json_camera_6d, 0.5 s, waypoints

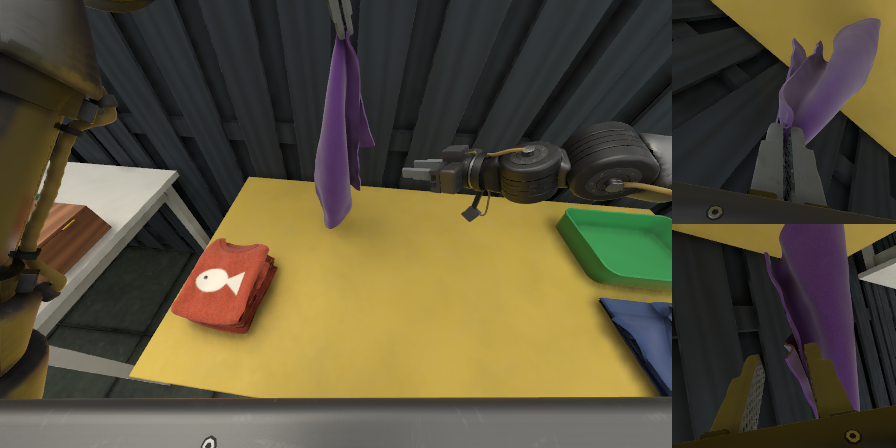R 178 -127 514, -60 -23 76, -74 51 -43, 34. L 14 -345 394, 27 34 90, -91 38 13, 4. Base. Camera 1418, 0 -65 -76
{"right": {"position": [0.178, -0.127, 0.514], "rotation": [0.293, 0.828, 0.477, -0.741, 0.512, -0.435], "gripper": 0.034}, "left": {"position": [0.014, -0.345, 0.394], "rotation": [0.298, 0.857, -0.419, -0.914, 0.383, 0.133], "gripper": 0.004}, "base": [0.000, 0.000, 0.000]}

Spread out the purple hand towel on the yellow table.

{"right": {"position": [0.160, -0.176, 0.522], "rotation": [0.293, 0.785, 0.546, -0.649, 0.582, -0.490], "gripper": 0.034}, "left": {"position": [0.014, -0.345, 0.394], "rotation": [0.301, 0.856, -0.420, -0.913, 0.386, 0.132], "gripper": 0.000}, "base": [0.000, 0.000, 0.001]}
